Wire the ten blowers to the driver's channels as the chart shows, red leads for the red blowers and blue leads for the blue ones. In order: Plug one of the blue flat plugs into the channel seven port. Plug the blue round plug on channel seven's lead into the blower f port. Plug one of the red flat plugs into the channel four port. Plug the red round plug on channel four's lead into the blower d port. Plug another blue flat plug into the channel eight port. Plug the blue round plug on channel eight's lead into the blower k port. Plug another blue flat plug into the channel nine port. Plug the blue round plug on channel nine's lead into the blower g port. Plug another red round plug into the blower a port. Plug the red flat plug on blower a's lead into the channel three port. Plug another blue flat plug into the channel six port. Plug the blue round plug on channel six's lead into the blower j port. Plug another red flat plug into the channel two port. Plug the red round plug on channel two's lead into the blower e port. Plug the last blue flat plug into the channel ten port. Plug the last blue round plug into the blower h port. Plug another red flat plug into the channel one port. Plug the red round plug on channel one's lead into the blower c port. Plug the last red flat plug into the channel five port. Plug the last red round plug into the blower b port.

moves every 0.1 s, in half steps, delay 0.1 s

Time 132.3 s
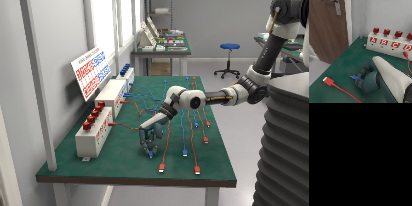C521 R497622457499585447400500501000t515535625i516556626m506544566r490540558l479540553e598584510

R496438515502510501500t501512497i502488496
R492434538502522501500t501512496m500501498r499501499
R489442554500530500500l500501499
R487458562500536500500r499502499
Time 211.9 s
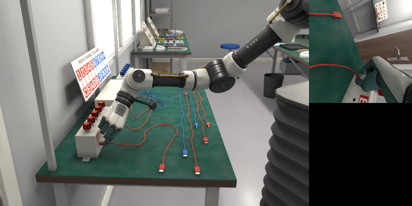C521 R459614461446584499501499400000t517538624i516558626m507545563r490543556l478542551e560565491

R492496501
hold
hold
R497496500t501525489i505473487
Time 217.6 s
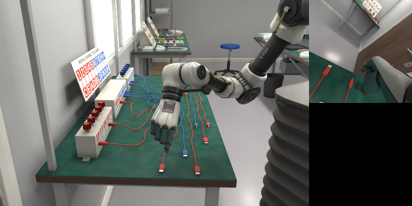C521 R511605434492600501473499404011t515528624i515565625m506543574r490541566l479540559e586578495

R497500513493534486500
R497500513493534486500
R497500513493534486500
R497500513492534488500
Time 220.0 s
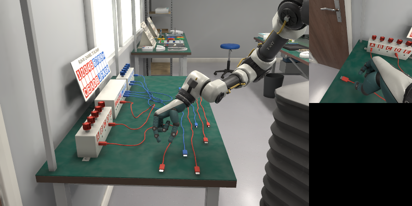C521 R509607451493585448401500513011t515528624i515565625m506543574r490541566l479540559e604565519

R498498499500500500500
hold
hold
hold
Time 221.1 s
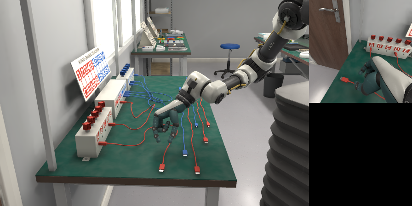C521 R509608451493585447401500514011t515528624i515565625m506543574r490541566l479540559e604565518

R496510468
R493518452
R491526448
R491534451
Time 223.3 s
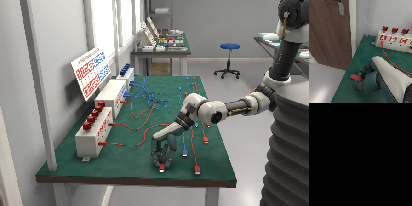C521 R506623438493585447401500513005t515532624i516560626m506543574r490541566l479540559e610584489

Rt501509497i502492497m500500497r500500497
Rt501505499i501496499m500500497r500500497l501500498
Rm500500497l501501498
Rt500505499m500500497r499500497l500501498
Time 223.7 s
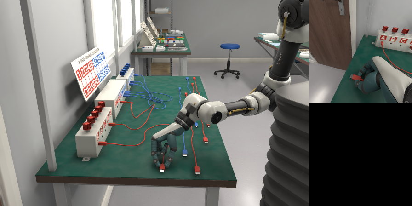C521 R507623438493585447401500513004t516532624i516559625m506543570r491541562l479540556e610584489

Rt500507498i500493497m500500497r499500497l500500498
R500490497t501508498i501491497m500500497l500500498
R498478499t501509497m500500497r500501497l500501498
R499460502t501510497i502491497m500500497l500501498
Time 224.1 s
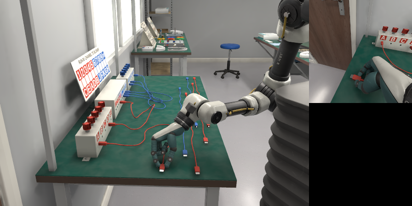C521 R507622438493585447401500513004t516532624i516559625m506544567r490540559l479540553e610584489

R498446506500504500500m500501498
R491438526500514500500i501490497m500501498r500501499l500501499
R485438550502524501500r500501499
R479450566502532501500
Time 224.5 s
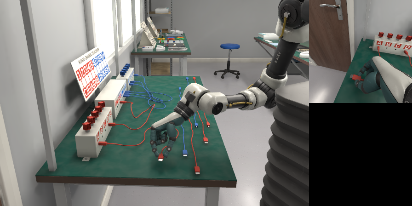C521 R505612441491585447402500518004t516533624i516559625m506544564r490542557l478541551e608582495

R475466573500536500500t501511497i502489497r500501499
R473478573500536500500t501513496i502487495
R474484575501538498500t501509498i502490497
R474488575501538498500t501512497i502488496
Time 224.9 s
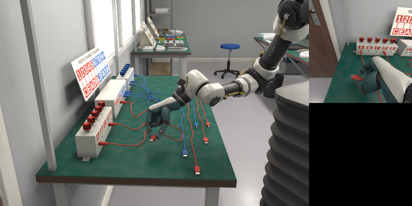C521 R500605456478585452409500541004t516533624i516559625m507545563r490543556l478542551e603572510

R474490572502538501500t501511497i501490497
R474490572502538501500t501510497i501491497
R475492573500538500500
R474492572500536500500
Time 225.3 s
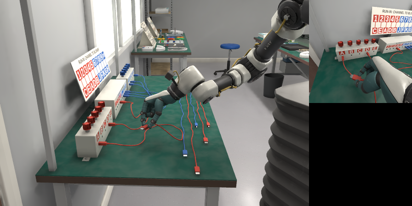C521 R494603473466585460424500565004t516533624i516559625m507545563r490543556l478542551e598563519

R473492573500538500500
R473490573501538498500
R473490573503538500500
R474490575503538500500
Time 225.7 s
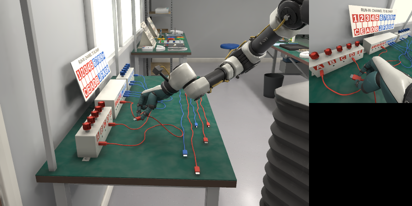C521 R488602490456585471445500583004t516533624i516559625m507545563r490543556l478542551e592556524

R475492573500536500500
R473490573500538500500
R473490573503538500500
R474490572503538500500t502511497i502489497
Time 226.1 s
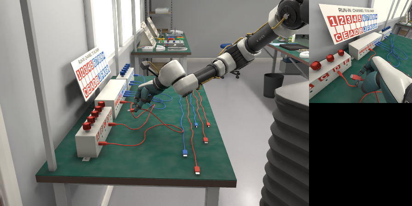C521 R481600507450585484470500595004t516533624i516559625m507545563r490543556l478542551e587554524

R474490572500536500500t501513496i502487495
R474492569500534500500t501510497i502489496
R476492563500534500500t501509497i502490497m500501500
R481492551503528500500t501511497i502490497
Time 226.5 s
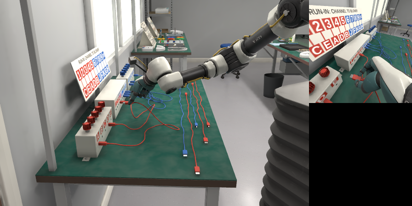C521 R475599523448585498496500600004t516533624i516559625m507545563r490543556l478542551e580556519

R485492540503522500500t501510497i501491497
R493494520
R501494506500504500500t501509497
R503496500
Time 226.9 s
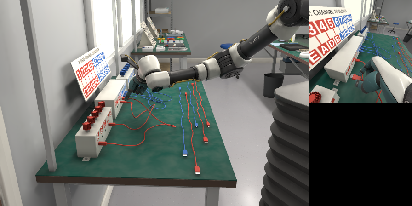C521 R472598532449586506512500599004t516533624i516559625m507545563r490543556l478542551e575559513

hold
B500499500
B497496500
B492489500
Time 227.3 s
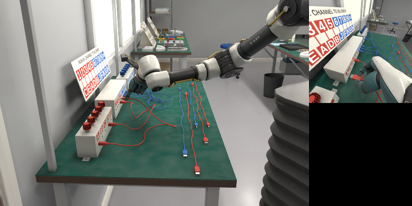C521 R472598532449586506512500599004t516533624i516559625m507545563r490543556l478542551e574559514

B487481500
B483475500
B481472500
B481472500
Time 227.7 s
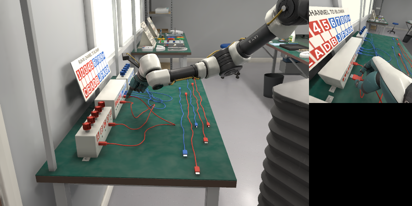C521 R473598541449586507512500599004t516533624i516559625m507545563r490543556l478542551e576559522

B482474500
B486480500
B490486500
hold
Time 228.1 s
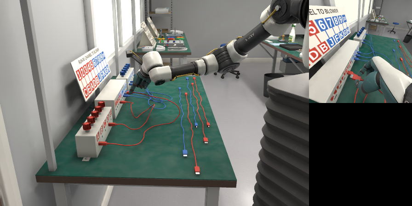C521 R475598555449586506512500599004t516533624i516559625m507545563r490543556l478542551e578559535

hold
hold
hold
hold
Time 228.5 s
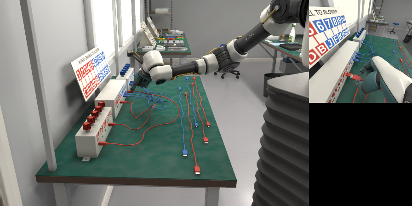C521 R476598555449586507512500599004t516533624i516559625m507545563r490543556l478542551e578559537

hold
hold
hold
hold
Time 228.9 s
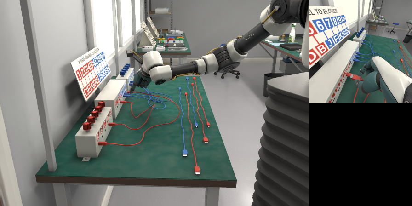C521 R475598556449586506512500599004t516533624i516559625m507545563r490543556l478542551e578559537

R500510497503498500500
R497526497504496498500
R491542498504496498500
R483548499506496499500
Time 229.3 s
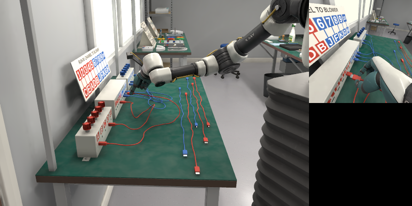C521 R475601556449586507511498599004t516533624i516559625m507545563r490543556l478542551e578561535

R477546499t501510497i502489496
R477538499503498500500t500513496i502487495
R483526499t501515495i503485494
R488516498t501513496i502487496
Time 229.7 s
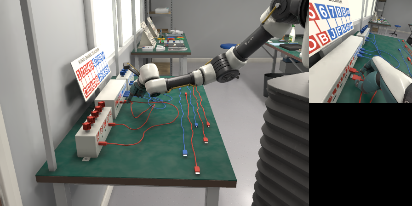C521 R470611556450586508508496600004t516533624i516559625m507545563r490543556l478542551e574567525

Rt501510497i502490497
Ri501491497
Rt501509498
hold
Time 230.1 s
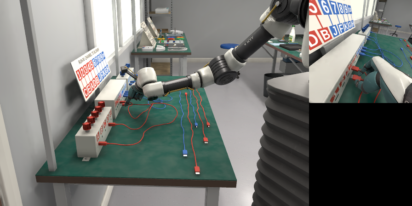C521 R469614556450586508508496600004t516533624i516559625m507545563r490543556l478542551e572567522

hold
hold
hold
R503494500
hold
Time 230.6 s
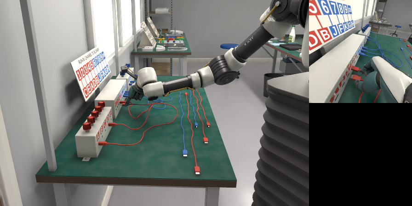C521 R469614556450586508508495600004t516533624i516559625m507545563r490543556l478542551e572567522

hold
hold
R501496498496500505500
R500498500495498509500
R497498500
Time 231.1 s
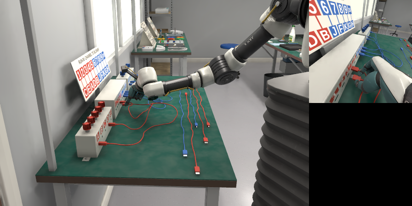C521 R469614556449586507508497600004t516533624i516559625m507545563r490543556l478542551e572567523

R494498501
R491496498
R491496498
R490496497497504500500
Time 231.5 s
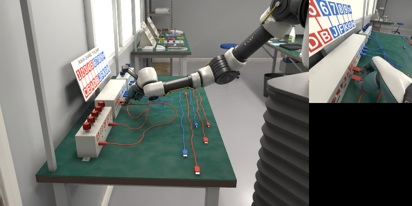C521 R467614556446584506507498600004t516533624i516559625m507545563r490543556l478542551e572567522

R491496498494508501500
hold
Rt503512496i502489496
Rt503515495i502486495
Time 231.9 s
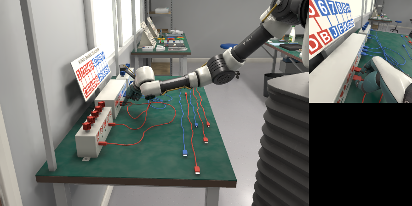C521 R466614556447584505511501599004t515533624i516559625m507545563r490543556l478542551e569566520

Rt503517494i502484494
Rt503518493i503482493
R498496496499500502500t504524491i504477490
R495498496496506502500t505529487i506471486
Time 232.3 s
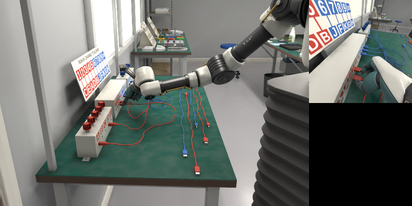C521 R466614556447584505511501599003t515534624i516559625m507545563r490543556l478542551e569566520

R493498496494510501500t505529487i505470485
R488498493496512502500
R486498491497512500500t507529487
R486498491497512500500
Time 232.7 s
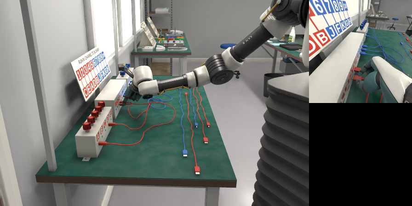C521 R465614556447584506517503598002t513535623i516559625m507545563r490543556l478542551e566566518

R484496492499510502500
R485498493500502503500
R485498496500494503500
Rt508528487
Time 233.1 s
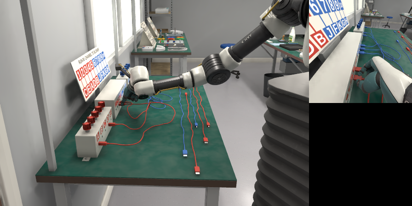C521 R464614556447584509524504597002t513536623i516560625m507545563r490543556l478542551e562565513

hold
hold
R498496496500500500500t509522491i504475489
R504496498t507515495i502483494
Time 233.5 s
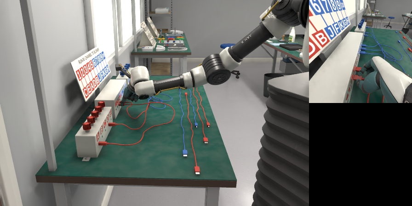C521 R463614556447584508522504598002t513536623i516560625m507545563r490543556l478542551e563565514

R504496498t502505498i501494498
Rt499499500i501501500
Rt499497500i500503500
R503496497t499497500i500503500
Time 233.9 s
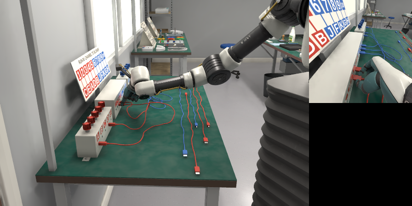C521 R464614556447584508522504598004t514534623i516561626m507545563r490543556l478542551e564565515

hold
hold
hold
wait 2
Ri499501500
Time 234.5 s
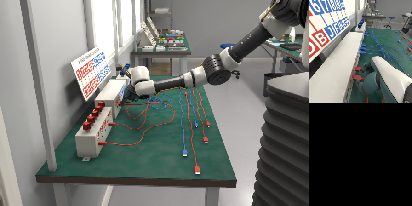C521 R464614556447584508522504598008t513531623i516563626m507545563r490543556l478542551e564565515

hold
R504494498i499502500
R506486499
R510472501i500501500
R518456497500498500500t501499500m500499503r500499502l500499502
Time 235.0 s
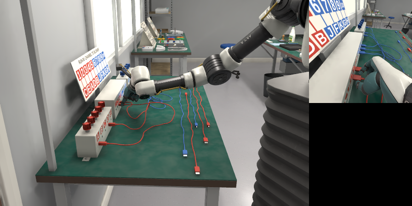C521 R464613556447584508522504598009t513531623i515565626m507545563r490543556l478542551e565565516

R526446488500492500500t501497501m500499504r500499504l500499503
R537454471501482498500t502497501i500501500m500499507l501498505
R547470453501470498500m500500504r500499506l500499503
R549490444500464497500l501498504
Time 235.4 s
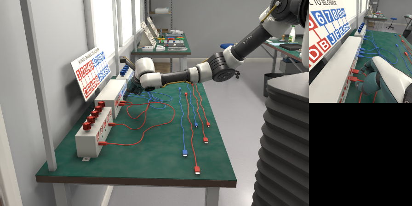C521 R469605553447585505516504599011t514529624i516565626m507544567r490542559l478541554e572565526

R543502442501462496500m500500502r500499505
R537508440503462497500r500499503l501499503
R531510438501462498500m500500502r500500502
R527508439500462497500m500500502r500500501
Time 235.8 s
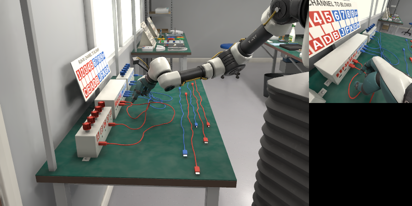C521 R478605541449586493489502599012t515528624i516566626m507544570r490540565l479539558e585562538

R526506441500462497500l500500501
R527504439501462498500m499500502
R528504438501462498500
R531502438501460498500m500500502
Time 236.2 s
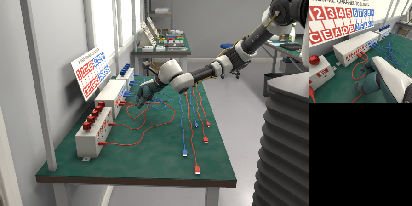C521 R484607528454586480462502593012t515528624i516566626m507544572r490540566l479539560e592560543

R534500437500462500500
R538500435500462500500
R540500437498462499500
R544500435498462499500
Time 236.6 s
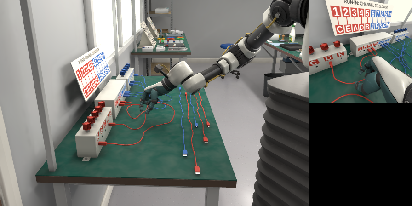C521 R492607514462587468438501578012t515528624i516566626m507544574r490540566l479539560e597556548

R548500436500462500500
R552500434500462500500
R554498433500462500500
R552498434497462500500
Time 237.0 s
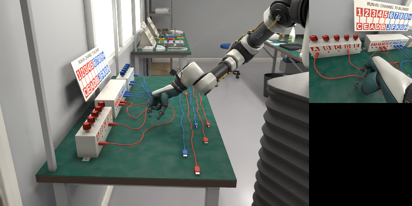C521 R503608500472587459418501558012t515528624i516566626m507544574r490540566l479539560e602553551

R555500434497462500500
R558498434497462500500
R557496435496464502500
R553496440496466502500
